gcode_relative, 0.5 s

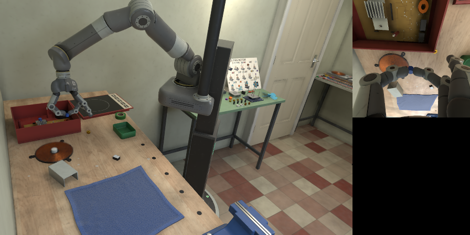R 524 382 1006, -12 13 -98, -65 -76 -2, 8, tips 0 -18 158, 30 96 176, 0 13 161, -30 99 175. Base. Camera -201 1317 1615, 19 -87 -46, -96 -27 12

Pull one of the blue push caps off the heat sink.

G91 G1 X-78.9 Y-9.8 Z-46.5 A-3.3 B0.7 C-0.8 S0.0
M100 (index) 0.0 -1.3 -0.4
M100 (ring) 0.0 -4.7 1.4
